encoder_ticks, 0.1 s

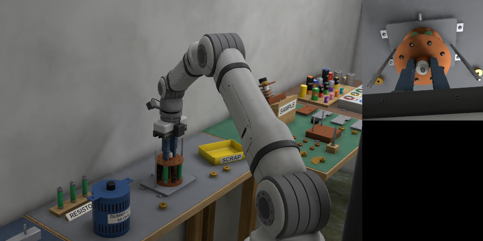R joints 43 55 70 0 55 -31, 553 -460 902, 0 0 -100, -21 -98 0, 24. Torso joints 541. Camera -109 852 1603, 40 -84 -37, -90 -44 4
2538,2677,2844,2050,2672,1692,24,541

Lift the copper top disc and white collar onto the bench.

2537,2676,2845,2050,2671,1692,10,541
